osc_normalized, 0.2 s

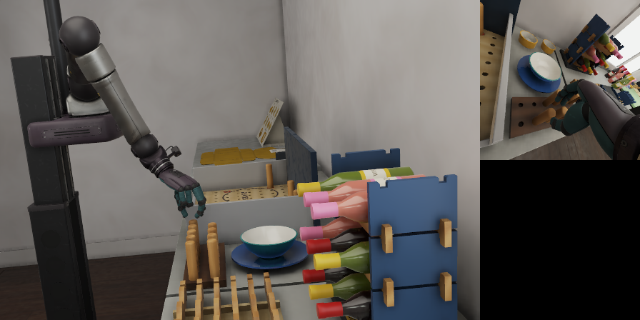R 377 -269 143, 9 -6 -99, 83 -55 11, 34, tips 15 22 124, 24 71 125, 6 71 125, -10 40 66, -22 39 60. Base. Camera 497 -1664 556, 2 98 -19, 100 -4 -8

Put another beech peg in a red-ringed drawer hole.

[0.000, 0.019, -0.116, 0.012, 0.010, -0.014, 0.29, 0.000, 0.000, 0.000, 0.000, 0.000, 0.000, 0.000, 0.000, 0.000, 0.000, 0.000, 0.000, 0.000, 0.000, 0.000, 0.000, 0.000, 0.000]
